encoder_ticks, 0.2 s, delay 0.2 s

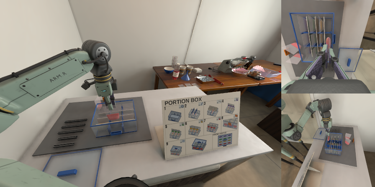R joints -64 111 62 115 -122 -104 39, 593 -4 222, 0 0 -100, -99 17 0, 1. Torso joints 618. Base. Camera 238 -30 542, 75 -27 -60, -34 -94 0
1321,3315,2752,3361,661,865,2493,1,618,0,0,2048

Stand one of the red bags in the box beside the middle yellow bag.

1322,3298,2770,3379,680,877,2487,2,618,0,0,2048
